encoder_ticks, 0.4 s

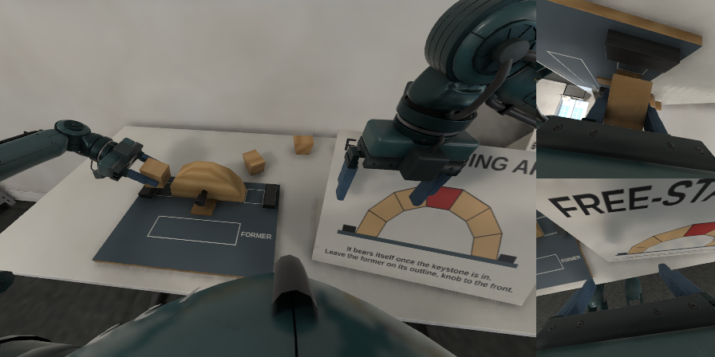R joints 91 44 -65 127 -74 110 -95, 327 -154 208, 0 0 -100, 0 -100 0, 110. L joints 69 68 -82 69 142 -81 80, 469 355 63, 0 -81 -58, 100 0 0, 50. Torso joints 266. Base. Camera 110 8 453, 69 7 -72, 9 -100 0
3080,2551,1305,3489,1207,3295,971,110,2836,2823,1115,2837,3665,1122,2956,50,266,0,0,2048

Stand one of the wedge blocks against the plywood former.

3080,2551,1305,3489,1207,3295,971,110,2831,2821,1114,2834,3663,1126,2950,40,266,0,0,2048
